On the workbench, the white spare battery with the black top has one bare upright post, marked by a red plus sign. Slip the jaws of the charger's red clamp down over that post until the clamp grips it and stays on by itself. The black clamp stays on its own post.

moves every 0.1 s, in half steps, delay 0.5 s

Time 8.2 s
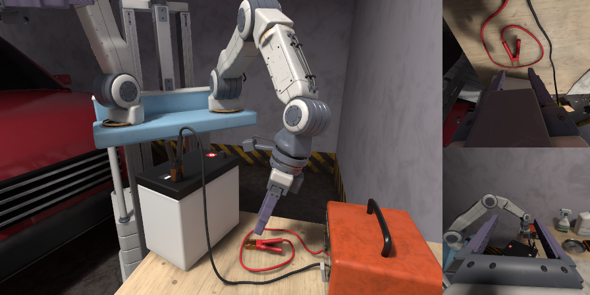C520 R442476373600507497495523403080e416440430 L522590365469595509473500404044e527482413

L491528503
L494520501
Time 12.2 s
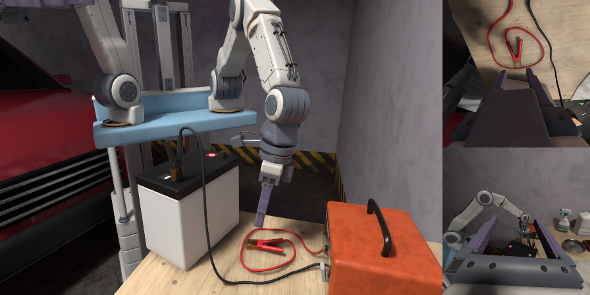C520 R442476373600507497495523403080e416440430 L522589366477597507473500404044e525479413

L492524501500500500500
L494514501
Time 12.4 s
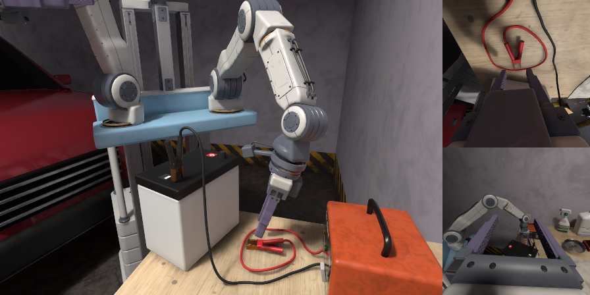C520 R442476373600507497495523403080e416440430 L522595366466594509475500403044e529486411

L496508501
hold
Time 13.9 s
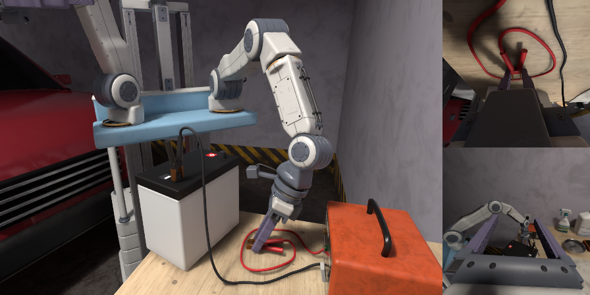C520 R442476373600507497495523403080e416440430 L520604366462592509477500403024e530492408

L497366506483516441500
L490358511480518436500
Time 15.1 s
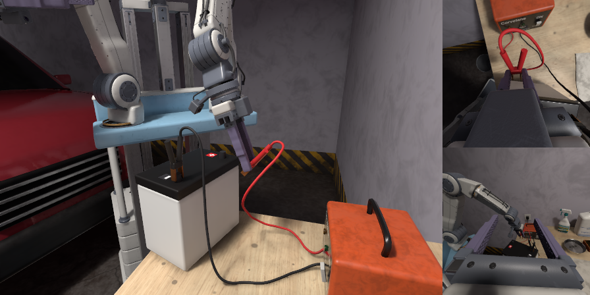C520 R442476373600507497496523403080e416440430 L515551374543587477453500412024e501450442

L453466551473518465500
L466476537480514475500
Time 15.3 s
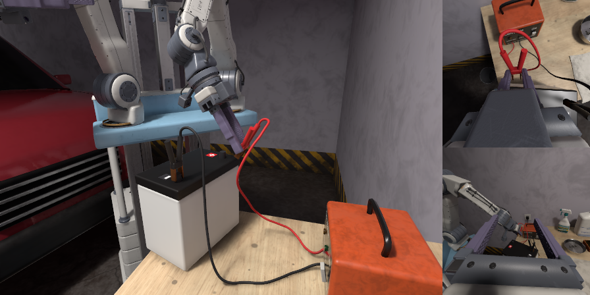C520 R442476373600507497496523403080e416440430 L511545377551580469448500414024e497446450

L476482526486510484500
hold
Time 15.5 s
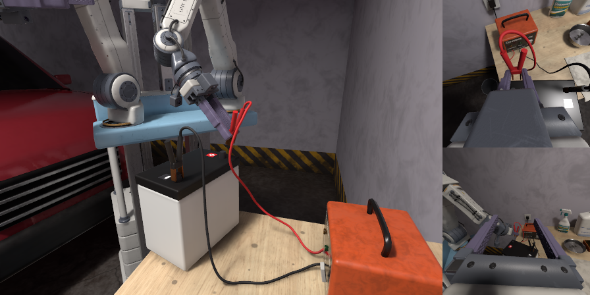C520 R442476373600507497496523403080e416440430 L506540383560569458443500418024e493445456

L493496507497502495500
hold
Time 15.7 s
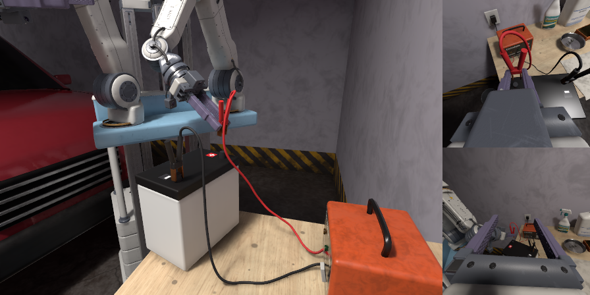C520 R442476373600507497496523403080e416440430 L501536388564556448438499422024e490445458

L500500502
hold
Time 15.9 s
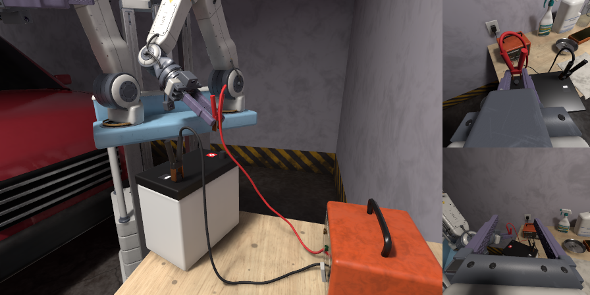C520 R442476373600507497496523403080e416440430 L499535390565551444435499424024e488445460

hold
L504512499
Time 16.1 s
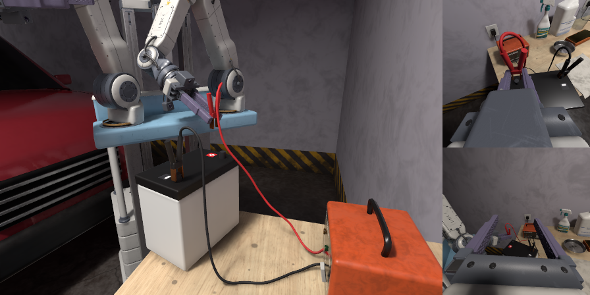C520 R442476373600507497495523403080e416440430 L499535391565550443435499424024e488445460

L509526497
L511544494
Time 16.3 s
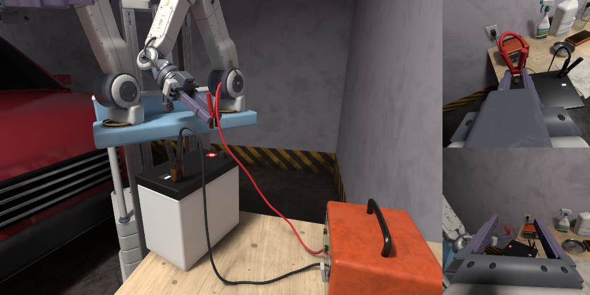C520 R442476373600507497495523403080e416440430 L499535391566550443435499424024e487445460

L511552494
L509552495500500502500
L506544499
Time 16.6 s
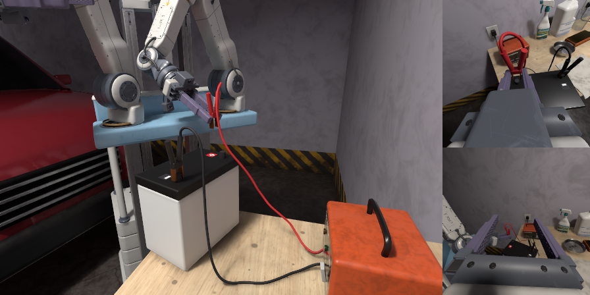C520 R442476373600507497495523403080e416440430 L499535391566550443435499424024e487445460

L504532501
L502522500
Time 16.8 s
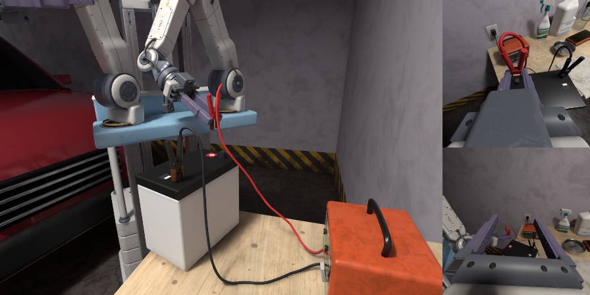C520 R442476373600507497495523403080e416440430 L500537390566550443435499424024e486446458

L500512500
L500506500
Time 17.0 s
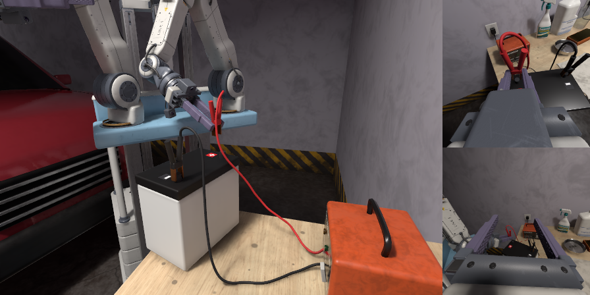C520 R442476373600507497495523403080e416440430 L501542390566550444435499424024e483448454

hold
hold
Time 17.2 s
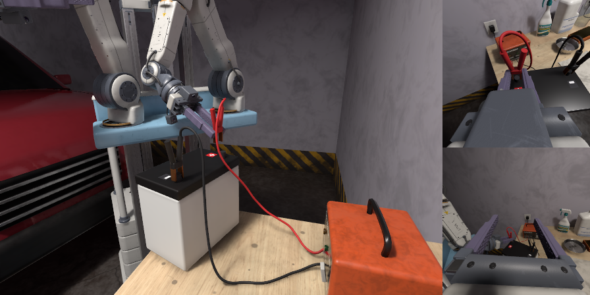C520 R442476373600507497495523403080e416440430 L501546390566550444435499424024e482449452

hold
L500506498
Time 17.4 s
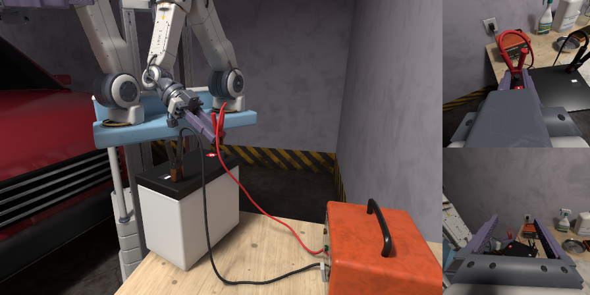C520 R442476373600507497495523403080e416440430 L501547390565550443435499424024e481450451

L502510498
L503514496
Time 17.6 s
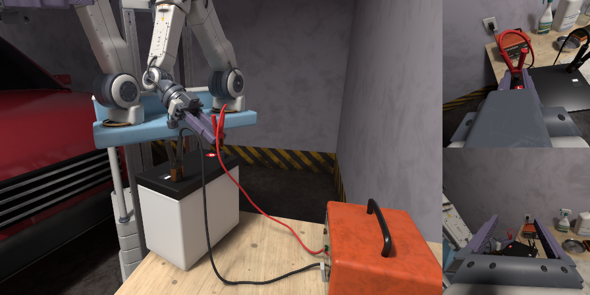C520 R442476373600507497495523403080e416440430 L501547390565550443435499424024e481450451

L503512496
L505508495
L507504493
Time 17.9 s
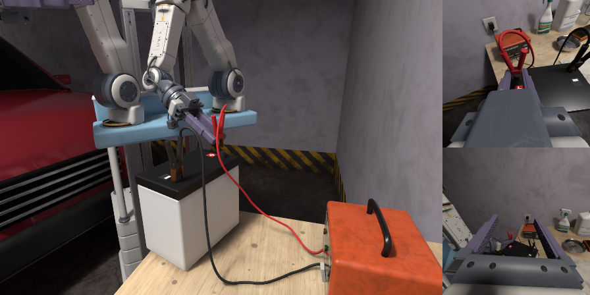C520 R442476373600507497495523403080e416440430 L501548390565550443435499424024e481450451

L511502492
L511502492
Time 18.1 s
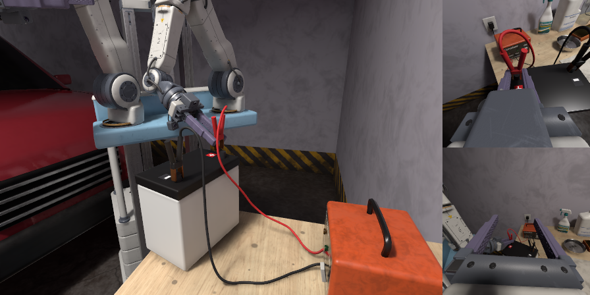C520 R442476373600507497495523403080e416440430 L501549389565550444435499424024e481451450

hold
hold
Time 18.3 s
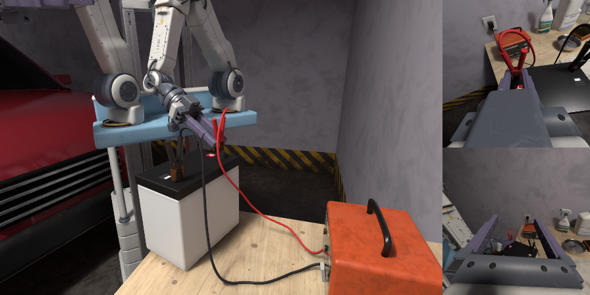C520 R442476373600507497495523403080e416440430 L502550389565550443435499424024e480451449

hold
hold
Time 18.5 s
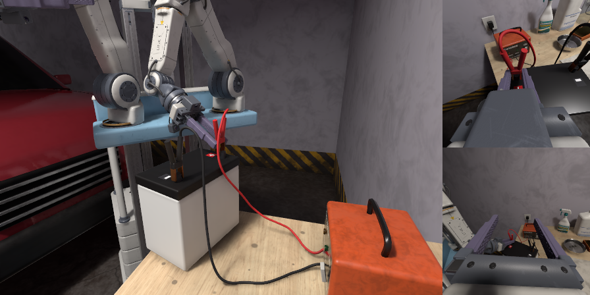C520 R442476373600507497495523403080e416440430 L502550388565550443435499424024e481451449

L500502500
L500506500
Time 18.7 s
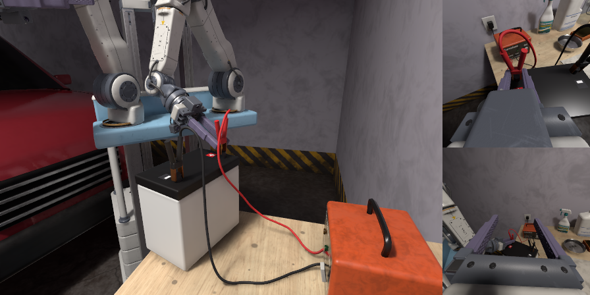C520 R442476373600507497495523403080e416440430 L503550388565550443435499424024e481451448

L500510500
L500512500
L500512500
L500512500
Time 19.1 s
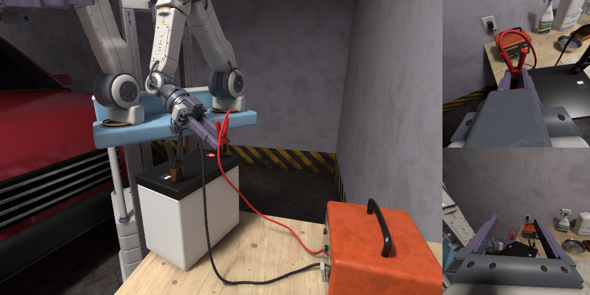C520 R442476373600507497495523403080e416440430 L503550388565550443435499424024e481451448

L500514500
hold
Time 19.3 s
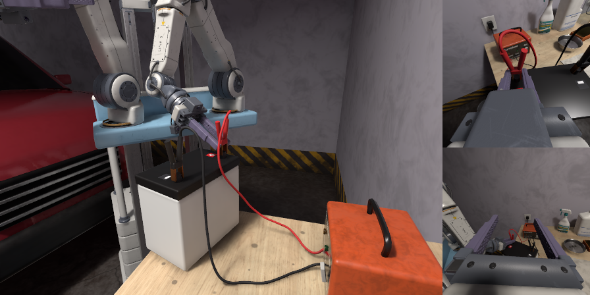C520 R442476373600507497495523403080e416440430 L503551388565550443435499424024e480452448

L500516500502500502500
hold
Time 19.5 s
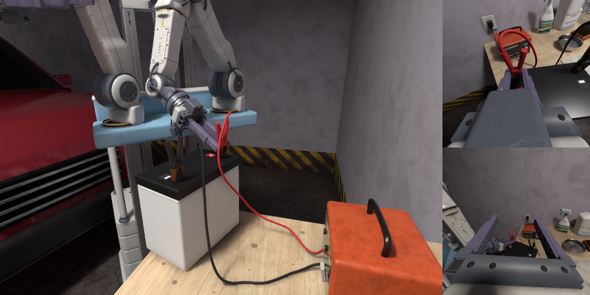C520 R442476373600507497495523403080e416440430 L503551388566550443435499424024e480452447

L500514500
hold
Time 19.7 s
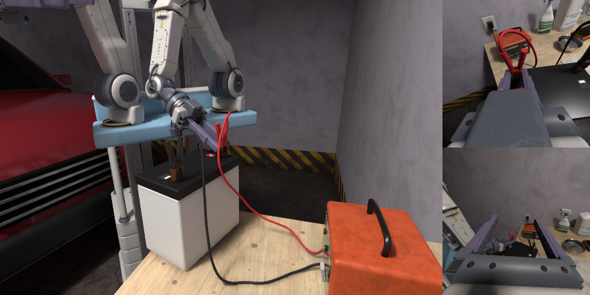C520 R442476373600507497495523403080e416440430 L503551388566549443435499424024e479453446

hold
L500498500502500502500
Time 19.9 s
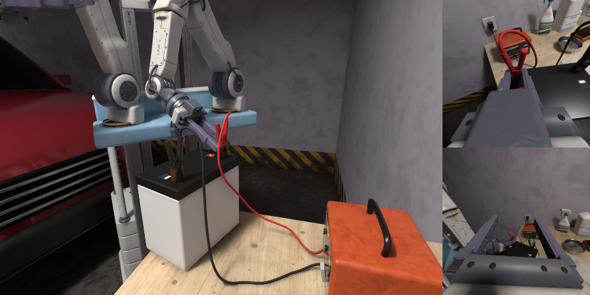C520 R442476373600507497495523403080e416440430 L503552388566548443435499424024e479453446

L500496500504500503500
hold
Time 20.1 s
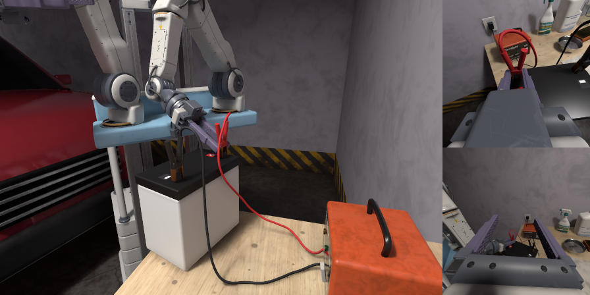C520 R442476373600507497495523403080e416440430 L503552388566548443435498424024e479453446

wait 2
L500496500500500500500
hold
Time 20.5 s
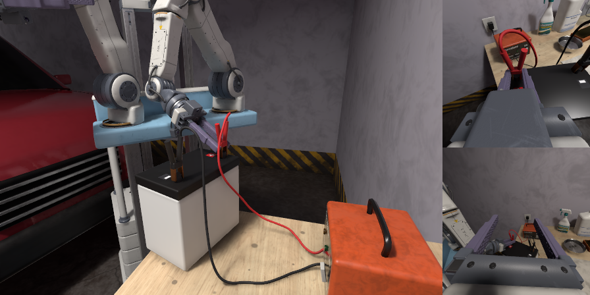C520 R442476373600507497495523403080e416441430 L503552388566549443435499424024e479453446

hold
L500500500
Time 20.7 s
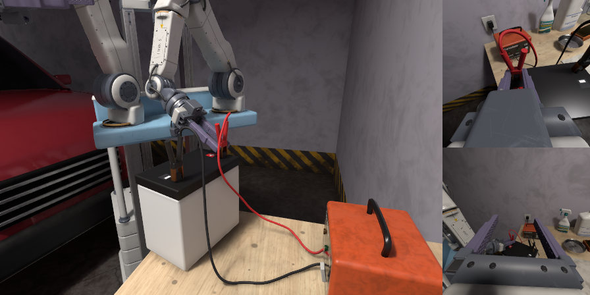C520 R442476373600507497495523403080e416441430 L503552388566550443435499424024e480453447

hold
hold
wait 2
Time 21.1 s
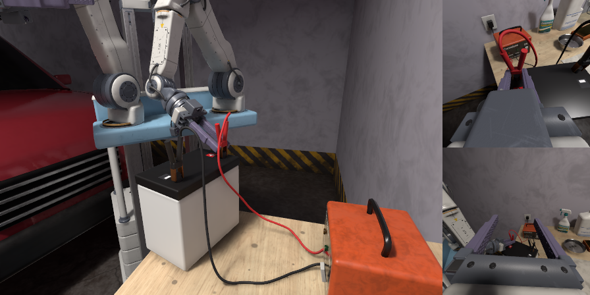C520 R442476373600507497495523403080e416440430 L503552388566550444435499424024e480452447

hold
hold
hold
L500500500500500500526
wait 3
L498498502
L491490509
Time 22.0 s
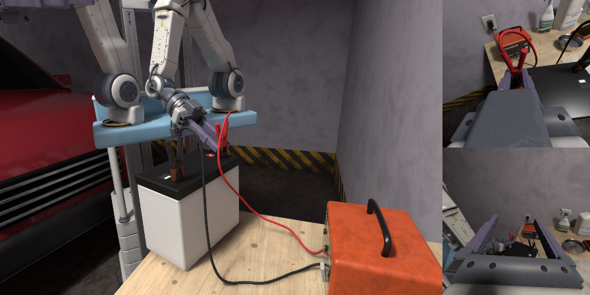C520 R442476373600507497495523403080e416440430 L503552388566550444435499424024e480452447

L481476517
L467456529
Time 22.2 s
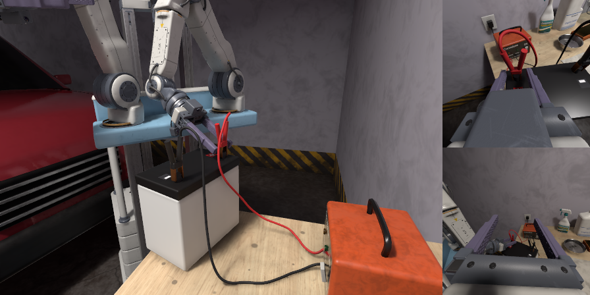C520 R442476373600507497495523403080e416440430 L503552388566550444435499424050e480452447

L458436536
L451416541
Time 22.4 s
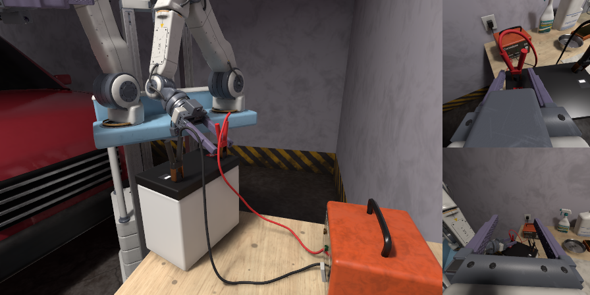C520 R442476373600507497495523403080e416440430 L503552388566550444435499424050e480452447

L453398541
L458388538
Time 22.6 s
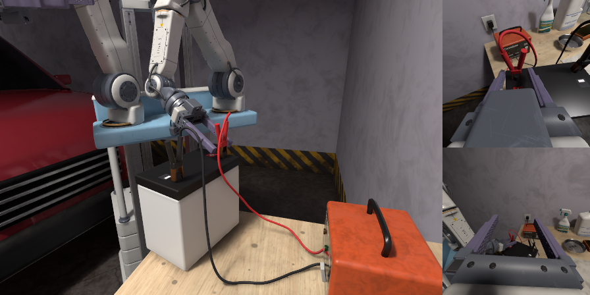C520 R442476373600507497495523403080e416440430 L502550389566550443435499424050e480452448

L464384533
L472394526
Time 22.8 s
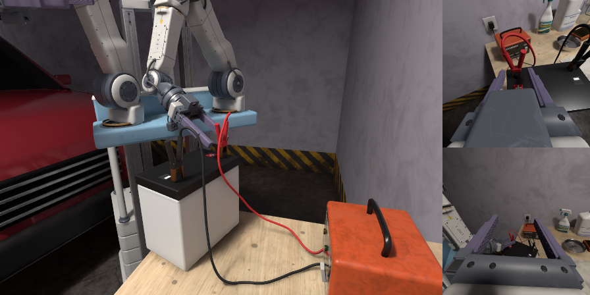C520 R442476373600507497495523403080e416440430 L499546391566550443435499424050e481449453

L479410519
L486432512
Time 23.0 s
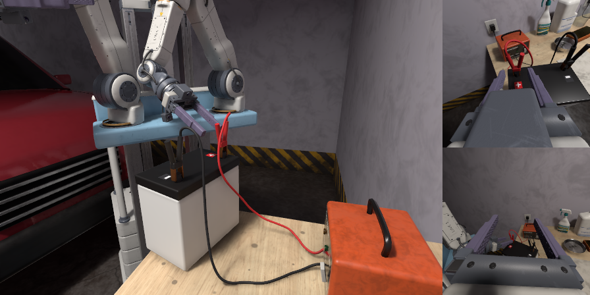C520 R442476373600507497496523403080e416440430 L495538395565550443435499424050e484446459

L491452509
hold
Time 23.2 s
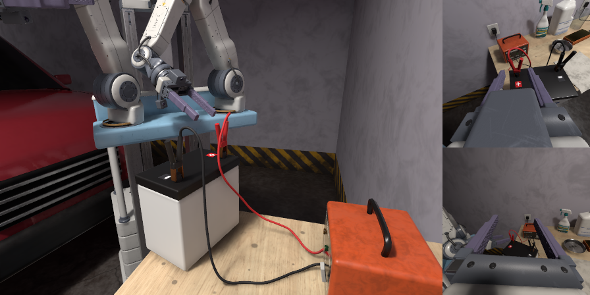C520 R442476373600507497496523403080e416440430 L492529398565550443435499424050e488443466

hold
L500496500
